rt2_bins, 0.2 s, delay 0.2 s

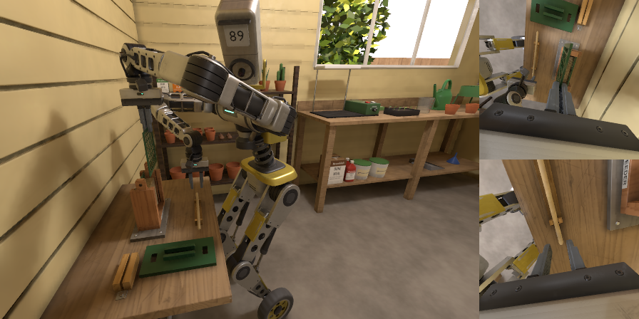R 247 -65 67, 0 0 -100, 95 -30 0, 30. L 415 19 357, 0 0 -100, 95 -30 0, 3. Base. Camera 493 750 514, -46 -81 -37, -87 49 -1

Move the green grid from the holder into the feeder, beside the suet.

0 128 128 128 128 128 128 186 134 124 118 128 128 128 255 128 128 128
